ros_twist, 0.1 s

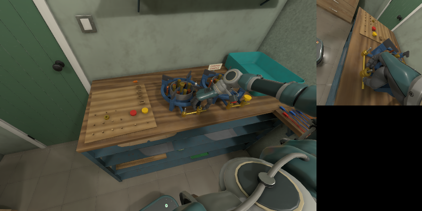R 399 -456 71, -1 -1 -100, 60 80 -1, 35, tips 15 22 124, 24 71 125, 6 72 125, -10 40 66, -21 39 60. Base. Head -28 48. Camera 120 -43 583, 59 -31 -75, -47 -88 0

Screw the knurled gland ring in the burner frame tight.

twist: {linear: {x: 0.005, y: 0.002, z: 0.001}, angular: {x: 0.01, y: 0.00, z: 2.14}}
gripper: {position: 0.035}
thumb: {thumb_x: 0.000, thumb_y: 0.000, thumb_z: 0.000}
index: {index_x: 0.000, index_y: 0.000, index_z: 0.000}
middle: {middle_x: 0.000, middle_y: 0.000, middle_z: 0.000}
ring: {ring_x: 0.000, ring_y: 0.000, ring_z: 0.000}
little: {little_x: 0.000, little_y: 0.000, little_z: 0.000}
cmd_vel: {linear: {x: 0.000, y: 0.000}, angular: {z: 0.00}}
head: {pan: 0.00, tilt: 0.00}
